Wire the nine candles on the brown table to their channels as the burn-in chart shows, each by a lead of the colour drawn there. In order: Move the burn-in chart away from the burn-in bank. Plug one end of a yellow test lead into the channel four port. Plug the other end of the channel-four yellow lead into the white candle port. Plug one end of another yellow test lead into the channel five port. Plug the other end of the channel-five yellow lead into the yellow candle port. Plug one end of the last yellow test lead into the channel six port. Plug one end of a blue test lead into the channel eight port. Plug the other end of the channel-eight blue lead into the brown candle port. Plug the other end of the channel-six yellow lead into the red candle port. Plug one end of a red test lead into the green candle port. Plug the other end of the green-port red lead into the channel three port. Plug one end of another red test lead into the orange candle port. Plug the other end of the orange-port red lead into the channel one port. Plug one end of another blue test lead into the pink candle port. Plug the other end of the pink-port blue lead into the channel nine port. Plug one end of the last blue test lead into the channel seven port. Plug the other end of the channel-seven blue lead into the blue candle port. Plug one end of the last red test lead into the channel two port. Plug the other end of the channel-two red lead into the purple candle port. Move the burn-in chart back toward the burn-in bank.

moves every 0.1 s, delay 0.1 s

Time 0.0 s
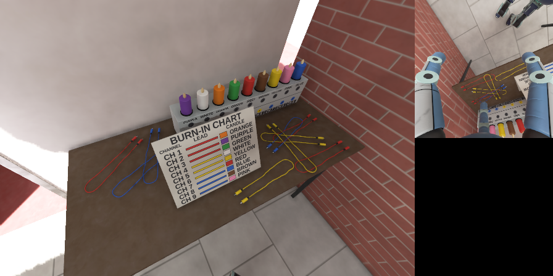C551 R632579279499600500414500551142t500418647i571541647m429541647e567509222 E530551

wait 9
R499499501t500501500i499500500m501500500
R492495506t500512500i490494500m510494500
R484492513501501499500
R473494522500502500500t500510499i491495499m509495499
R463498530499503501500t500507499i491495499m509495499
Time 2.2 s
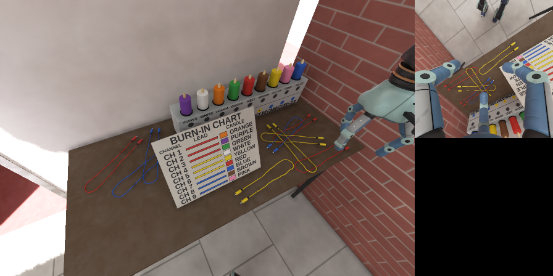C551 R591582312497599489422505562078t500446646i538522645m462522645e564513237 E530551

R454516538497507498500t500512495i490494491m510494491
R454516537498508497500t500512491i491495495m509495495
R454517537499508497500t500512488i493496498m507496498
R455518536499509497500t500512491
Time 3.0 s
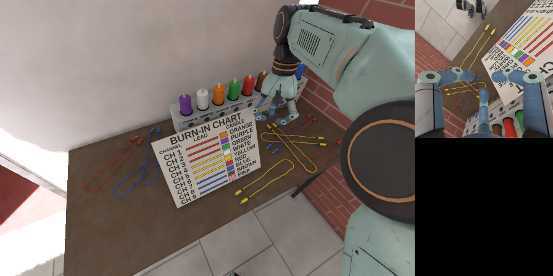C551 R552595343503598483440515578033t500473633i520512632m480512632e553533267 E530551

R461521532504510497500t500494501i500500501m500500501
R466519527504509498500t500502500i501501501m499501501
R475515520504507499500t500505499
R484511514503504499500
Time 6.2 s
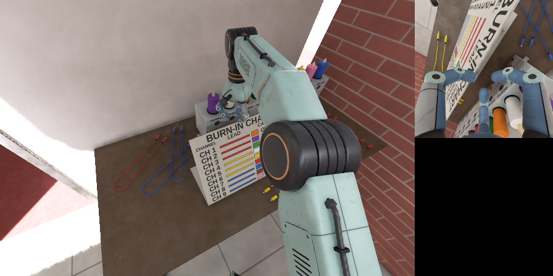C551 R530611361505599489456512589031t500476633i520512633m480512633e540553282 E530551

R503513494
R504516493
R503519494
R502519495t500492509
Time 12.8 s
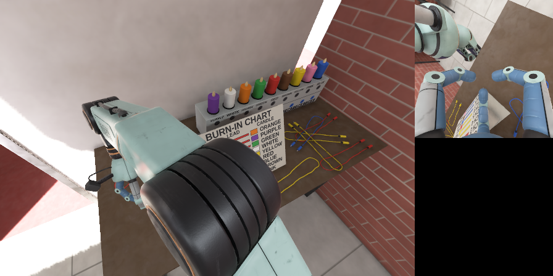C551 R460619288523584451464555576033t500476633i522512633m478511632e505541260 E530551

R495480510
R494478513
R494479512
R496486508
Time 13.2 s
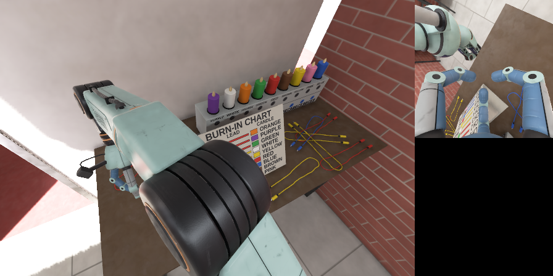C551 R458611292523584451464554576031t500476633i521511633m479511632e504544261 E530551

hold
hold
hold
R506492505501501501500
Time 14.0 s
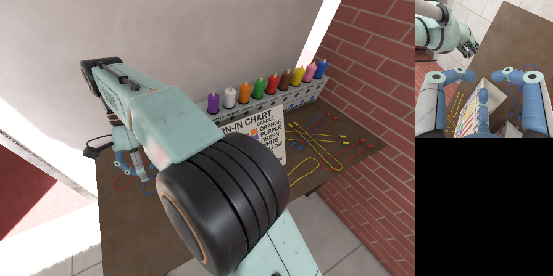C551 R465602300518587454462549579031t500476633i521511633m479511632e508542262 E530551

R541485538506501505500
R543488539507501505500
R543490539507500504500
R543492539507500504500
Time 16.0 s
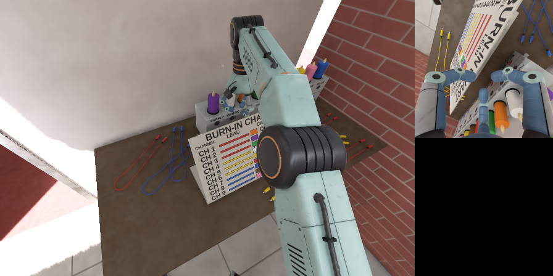C551 R533605363506599489455512589031t500476633i521511633m479511632e541558285 E530551

R500512498
R500514498
R500514498
R502513496
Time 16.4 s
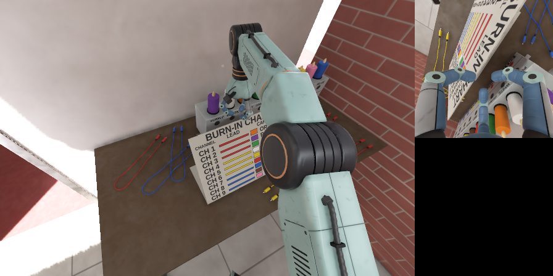C551 R533609362506599489455512589031t500476633i521511633m479511632e541555284 E530551

R503513494
R504513493
R503513493
R503509495
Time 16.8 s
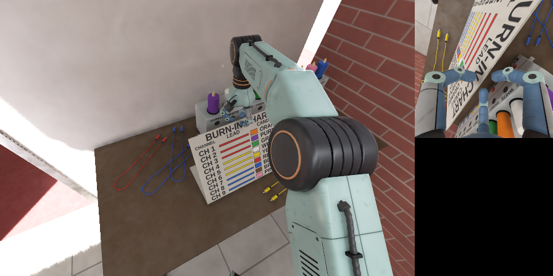C551 R534615359506599489455512589031t500476633i521511633m479511632e543550281 E530551

R502506497
hold
hold
R500500500
hold
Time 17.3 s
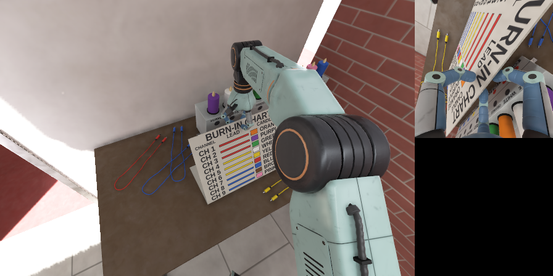C551 R535618358506599489455512589031t500476633i521511633m479511632e544548279 E530551

R500500499t500505500i495498500m504498501
R503497494
R506495488t500504500i495497500m505498500
R509491483t500504500i495497500m505497500
R511489479i495497500m505497500
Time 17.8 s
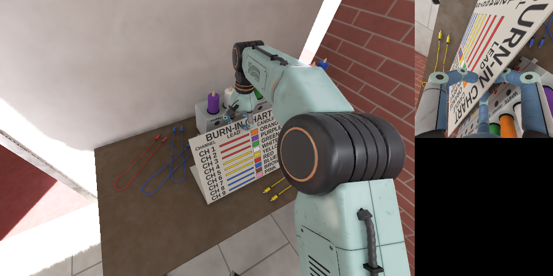C551 R536617356506599489455512589023t500481633i516510633m483510633e545544277 E530551

R512488476t500504499i495497499m505497499
R513488474t500504499i495497499m505497499
R513490475t500504500i495497499m505497499
R512492477t500504501i495497500m505497500
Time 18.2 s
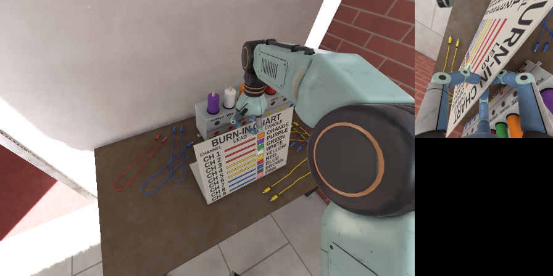C551 R541612346506599489455512589011t500485632i511507633m488507633e548533267 E530551

R509495483t500504500i496497500m505497500
R505497488t500500499i495497500m505497500
R502499495t500502499i498498498m502498498
R501499499t500506496i494496494m506496494
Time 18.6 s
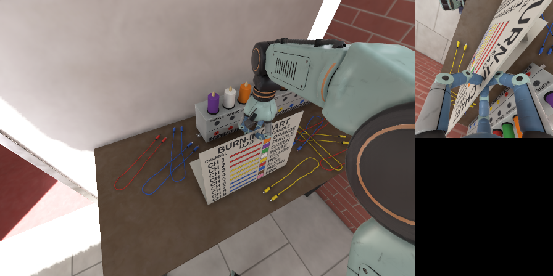C551 R545609338505599489455512589003t500488633i507504634m493504634e551527261 E530551

R500497500t500510494i489494490m511494490
R500493500t500510493i488493489m512493489
R499488499t500510493i487492489m513493489
R498483499
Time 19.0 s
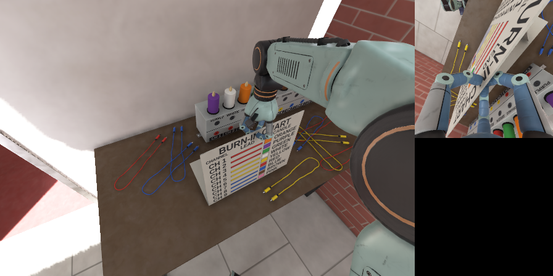C551 R546608337506599489455512589001t500489633i507504633m493504633e551526260 E530551

R494478497499500500500
R491476494498500499500
R493484495
hold
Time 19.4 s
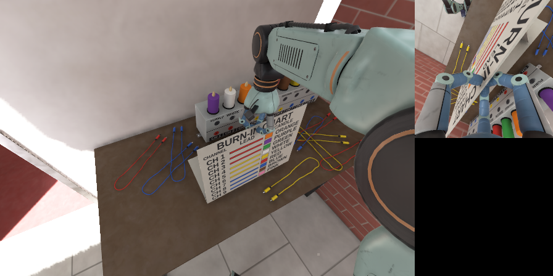C551 R543600336506599488455514588000t500490633i506504633m494504632e550525258 E530551

R500499500
hold
hold
R498499499
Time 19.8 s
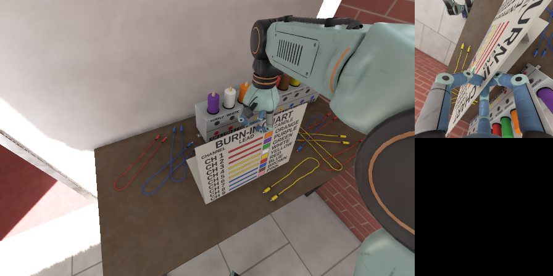C551 R543598335506599487456514588000t500490633i506504633m494504632e549524258 E530551

R495498497
R491497494499500500500
R486497491498500499500
R481499489497500498500
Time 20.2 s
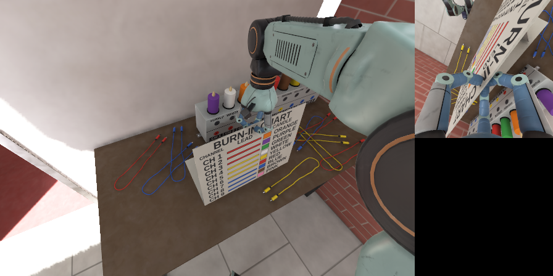C551 R540598334506599487456515588000t500490633i506504633m494504632e549524257 E530551

R476500485496500498500
R471501481495500498500
R466501479495500498500
R464502478495500498500
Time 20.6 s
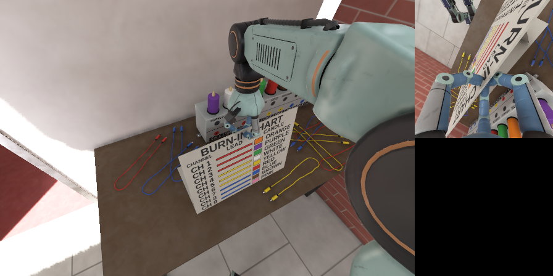C551 R530598328510598482456521587000t500490633i506504633m495504632e545523256 E530551

R464502477494500498500
R463502477494501498500
R464503478494501498500
R464503477494500498500
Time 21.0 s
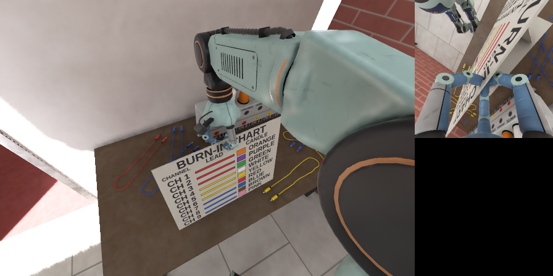C551 R515599318513596474457529586000t500490633i506504633m495504632e538523255 E530551

R464503477495500498500
R465503477495500498500
R465503478494500498500
R465504478494501498500
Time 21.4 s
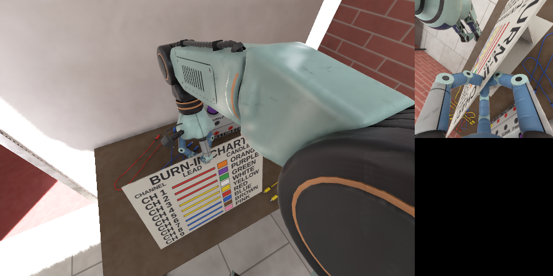C551 R499601308517593467459537583000t500489633i506504633m495504632e531524254 E530551

R465504478494501498500
R465504477494500497500
R464504477494500498500m511492490
R464505477494500498500
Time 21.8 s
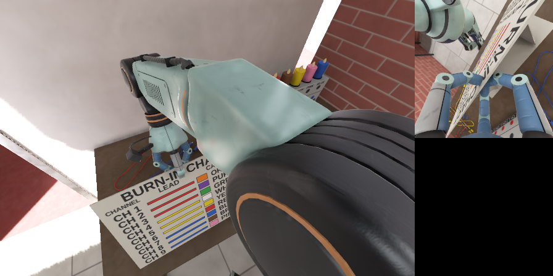C551 R484602297520589460461545580001t500489633i506504633m495505632e522527255 E530551

R466508477494501498500
R470516480495501498500
R476523484496500498500
R486525491
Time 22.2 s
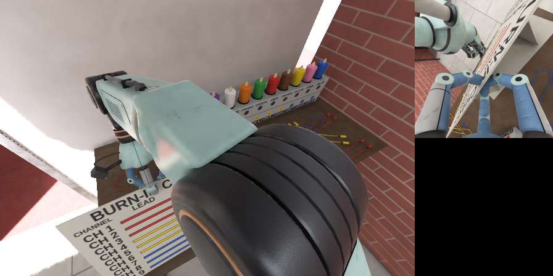C551 R471605289523586454463552577001t500489633i506504633m495505632e513532256 E530551

R494522497
R499516499
R500513499
R500507500
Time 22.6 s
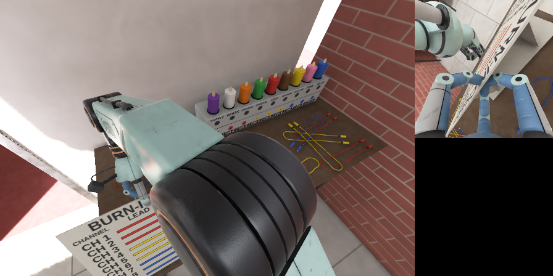C551 R466616285524584452463554576001t500489633i506504633m495505632e509536257 E530551

hold
R500501500499500500500
hold
hold
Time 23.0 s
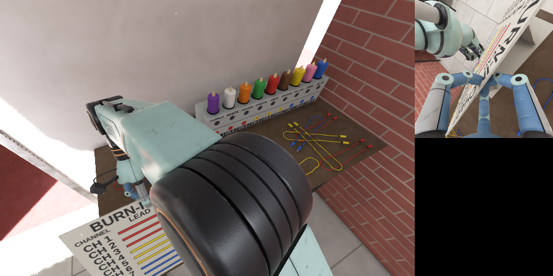C551 R465618285524584451463554576000t500489633i505504632m495504632e509537258 E530551

Rt500508495i491494493m509494493
R500499500t500503499i497498498m503498498
Rt500499500i501500500m499500500
Rt500497500i503501500m497501500
R499501502t500495499i504502499m496502499
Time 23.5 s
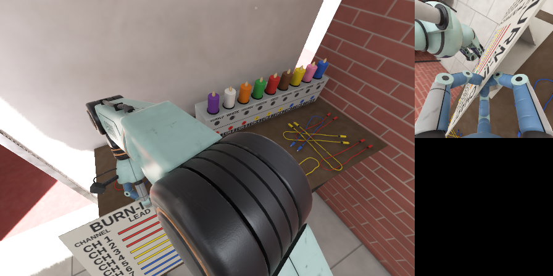C551 R466617285524584451463555575002t500488633i506505633m494505632e509537258 E530551

R498502505t500485500i513507500m487507500
R498498506t500488500
R498493505t500495500
R496485507
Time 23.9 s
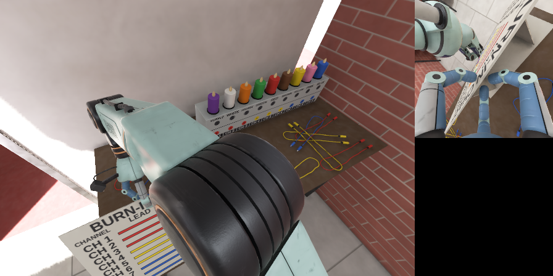C551 R465617287524584451463555575026t500475633i516510633m484510632e508538259 E530551

R495480510
R494478512
R494479513
R496486508
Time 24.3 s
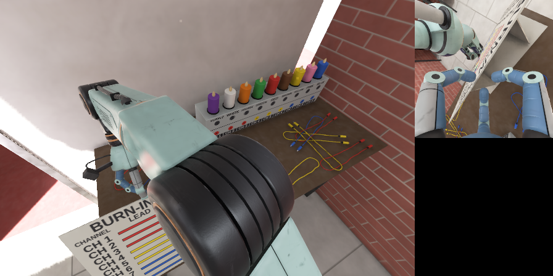C551 R463609291524584451463555575031t500476633i520512633m480512632e507540260 E530551

hold
hold
hold
R508493496500501500500t500502500i499499500m501499500
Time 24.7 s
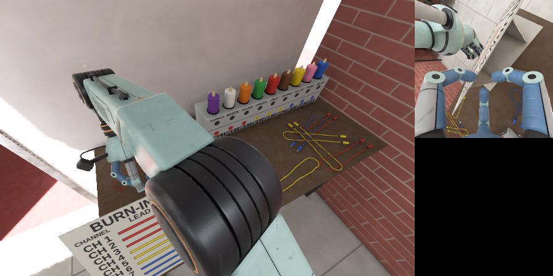C551 R462606293524584451463555575031t500476633i520512633m480512633e506542261 E530551

R518487491499500500500t500505498i495497497m504497498
R531486486496497504500t500504500i497498500m503498500
R540491483492494510500t500504498i495497497m505497497
R544497483492490517500t500499501i501500501m499500501
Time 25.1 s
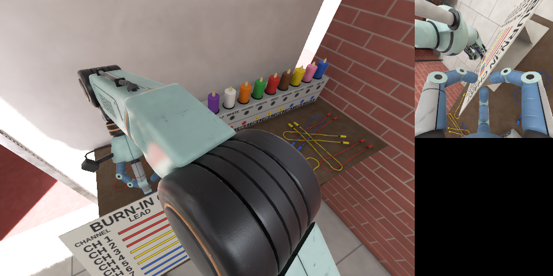C551 R469602289523583449461556573023t500480632i517510632m483510632e512534258 E530551

R543502485493488522500t500499501i501501501m499500501
R540506487495488524500t500499501
R539509488498489525500
R538512490501491526500
